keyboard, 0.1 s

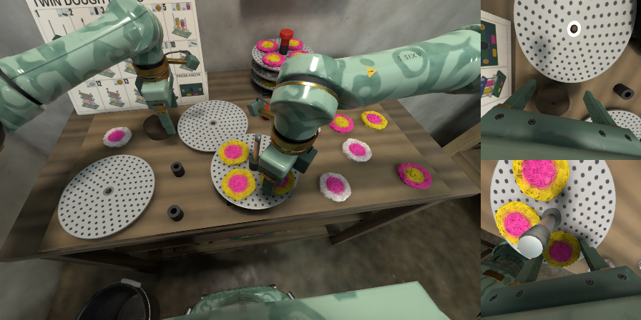R 81 356 195, 0 100 0, 61 0 79, 72. L -185 357 382, 0 100 0, 13 0 -99, 92. Base. Head -7 56. Camera 427, 0 83 56, 100 0 0

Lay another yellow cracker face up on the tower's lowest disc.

R> d1 f2 w2 x2
